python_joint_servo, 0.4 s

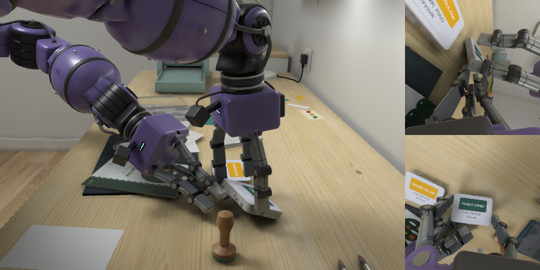R joints 110 116 -86 91 104 -70 28, 538 -582 48, 10 -4 -99, -46 -89 -1, 96. L joints 126 1 -90 66 -135 18 -32, 498 -543 33, 15 -88 -45, 27 -40 88, 5. Torso joints 223. Camera 93 -926 337, 66 67 -34, 71 -70 1
right.servo_j([1.914, 2.021, -1.509, 1.593, 1.814, -1.221, 0.490])
right.gripper.move(0.096)
left.servo_j([2.195, 0.010, -1.571, 1.158, -2.358, 0.317, -0.550])
left.gripper.move(0.005)
torso.move(0.223)

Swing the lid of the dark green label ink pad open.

right.servo_j([1.914, 2.021, -1.508, 1.594, 1.813, -1.220, 0.491])
right.gripper.move(0.112)
left.servo_j([2.193, 0.010, -1.569, 1.160, -2.362, 0.321, -0.549])
left.gripper.move(0.007)
